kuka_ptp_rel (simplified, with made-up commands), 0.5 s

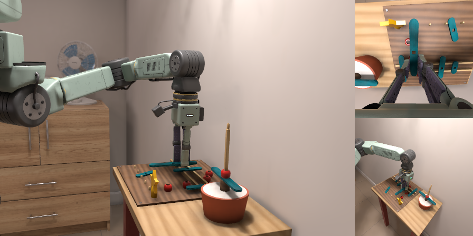R joints -47 100 78 117 76 96 106, 634 -96 83, -1 0 -100, -3 100 0, 17. Torso joints 584. Base. Camera 392 -959 353, 25 95 -18, 97 -25 3

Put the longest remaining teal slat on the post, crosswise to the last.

PTP_REL {A1 12.26, A2 7.96, A3 -4.94, A4 -15.92, A5 -6.84, A6 6.49, A7 0.33}
GRIP(10.0)
